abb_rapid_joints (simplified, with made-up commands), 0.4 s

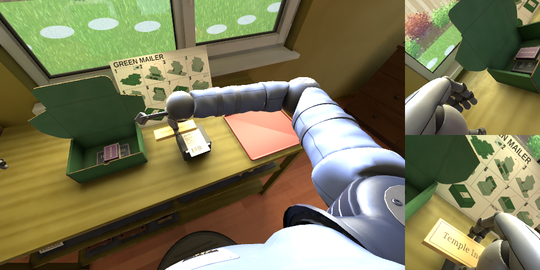R joints 77 32 -87 112 41 -84 81, 533 -65 124, 1 0 -100, 100 1 1, 41, tips 14 15 124, 23 71 125, 6 71 125, -10 43 56, -22 42 51. L joints 6 57 17 94 84 -72 -35, 512 470 154, 18 -10 -98, -85 48 -21, 40, tips 15 -19 125, 21 -74 126, 4 -74 126, -13 -75 121, -28 -76 110. Torso joints 604. Base. Head -20 52. Camera 121 -26 589, 58 -21 -78, -34 -94 0
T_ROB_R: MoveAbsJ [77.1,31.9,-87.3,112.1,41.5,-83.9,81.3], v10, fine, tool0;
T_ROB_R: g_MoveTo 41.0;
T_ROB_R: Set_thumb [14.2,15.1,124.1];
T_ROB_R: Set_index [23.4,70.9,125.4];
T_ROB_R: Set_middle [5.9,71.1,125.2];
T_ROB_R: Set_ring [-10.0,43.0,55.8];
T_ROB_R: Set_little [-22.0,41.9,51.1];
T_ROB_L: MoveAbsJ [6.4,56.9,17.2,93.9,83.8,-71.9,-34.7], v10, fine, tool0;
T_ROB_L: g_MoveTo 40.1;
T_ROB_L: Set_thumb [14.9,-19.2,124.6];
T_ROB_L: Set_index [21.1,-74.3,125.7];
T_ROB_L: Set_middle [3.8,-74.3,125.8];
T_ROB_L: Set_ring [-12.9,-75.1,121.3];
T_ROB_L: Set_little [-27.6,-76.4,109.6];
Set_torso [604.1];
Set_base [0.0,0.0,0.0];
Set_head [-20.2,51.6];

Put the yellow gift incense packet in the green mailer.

T_ROB_R: MoveAbsJ [78.3,15.8,-87.5,97.7,41.6,-85.1,82.3], v300, fine, tool0;
T_ROB_R: g_MoveTo 26.2;
T_ROB_R: Set_thumb [14.1,25.0,122.6];
T_ROB_R: Set_index [22.9,66.1,124.5];
T_ROB_R: Set_middle [6.5,67.0,124.6];
T_ROB_R: Set_ring [-10.1,43.3,55.5];
T_ROB_R: Set_little [-21.3,41.1,51.0];
T_ROB_L: MoveAbsJ [6.5,57.1,17.3,94.0,84.0,-72.1,-34.6], v10, fine, tool0;
T_ROB_L: g_MoveTo 40.4;
T_ROB_L: Set_thumb [15.0,-19.2,124.6];
T_ROB_L: Set_middle [3.8,-74.7,125.9];
T_ROB_L: Set_ring [-12.9,-75.2,121.3];
T_ROB_L: Set_little [-27.7,-76.5,109.6];
Set_torso [602.1];
